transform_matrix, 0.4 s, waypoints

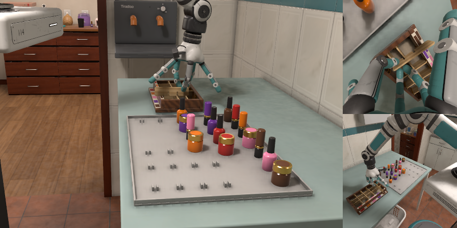R 515 350 79, -14 -3 -99, -20 98 0, 15, tips 0 -16 146, 112 -36 130, 9 13 146, -9 13 147, -113 -37 129. Base. Camera 569 -847 394, -7 94 -33, 100 9 3
matrix: -0.969 -0.205 -0.141 0.515 -0.203 0.979 -0.027 0.350 0.144 0.003 -0.990 0.079; gripper: 0.015; thumb: 0.000 -0.016 0.146; index: 0.112 -0.036 0.130; middle: 0.009 0.013 0.146; ring: -0.009 0.013 0.147; little: -0.113 -0.037 0.129
base: 0.000 0.000 0.000

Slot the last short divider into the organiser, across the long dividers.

matrix: -0.969 -0.205 -0.140 0.515 -0.203 0.979 -0.026 0.349 0.142 0.003 -0.990 0.077; gripper: 0.011; thumb: 0.000 -0.013 0.146; middle: 0.008 0.011 0.146; ring: -0.007 0.010 0.147; little: -0.112 -0.036 0.129
base: 0.000 0.001 0.000
